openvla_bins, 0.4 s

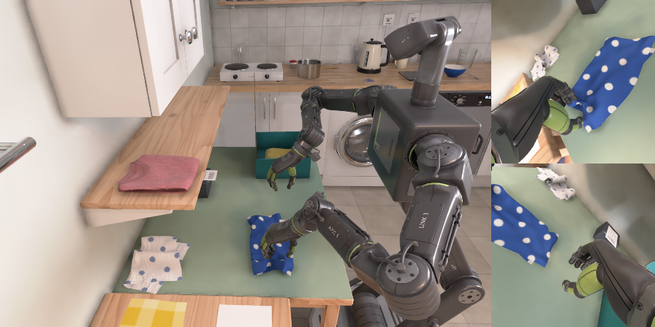R 137 86 1230, 2 86 51, -99 8 -9, 36, tips 15 22 124, 21 72 126, 4 72 125, -12 72 121, -27 74 109. L 104 266 990, 4 86 50, 92 16 -35, 36, tips 15 -21 124, 21 -72 125, 4 -72 125, -12 -72 121, -28 -75 109. Base. Camera 1625, -3 -86 -51

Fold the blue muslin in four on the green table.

128 128 128 128 128 128 94 128 128 128 128 128 128 128 128 128 128 128 128 128 128 128 128 127 129 128 128 128 95 128 128 128 128 128 128 128 128 128 128 128 128 128 128 128 128 128 128
